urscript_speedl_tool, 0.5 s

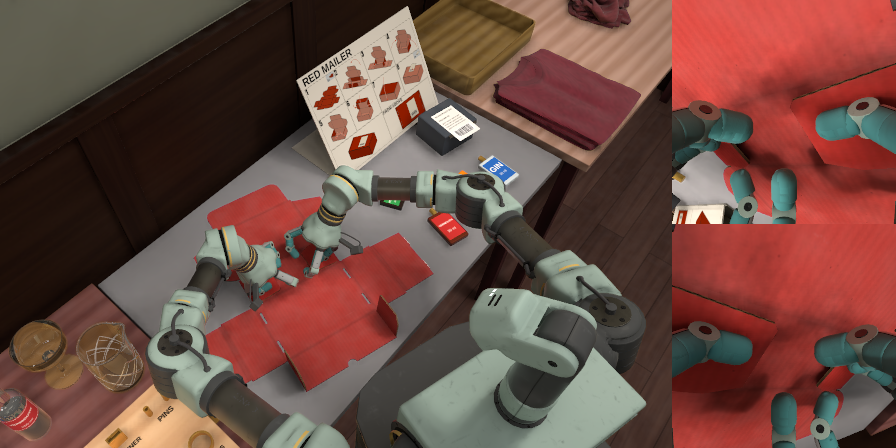R -76 1157 734, -39 89 -24, -75 -46 -47, 44, tips 0 -31 134, 26 15 133, -26 15 133. L -134 1158 697, 38 89 24, -75 45 -48, 44, tips 0 31 134, 26 -15 132, -26 -15 132. Base. Camera 1185, 0 81 59, 100 0 0

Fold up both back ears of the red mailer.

speedl(in_tool([0.008, 0.013, -0.048, 0.09, -0.01, 0.00]), a=5) # right
rq_move(175) # right
set_thumb([0.000, 0.000, -0.002]) # right
set_index([0.000, 0.000, 0.000]) # right
set_middle([0.000, 0.000, 0.000]) # right
speedl(in_tool([0.008, -0.014, -0.050, -0.08, 0.00, 0.00]), a=5) # left
rq_move(174) # left
set_thumb([0.000, 0.000, -0.004]) # left
set_index([0.000, 0.000, 0.000]) # left
set_middle([0.000, 0.000, 0.000]) # left
set_base([0.000, 0.000, 0.000])
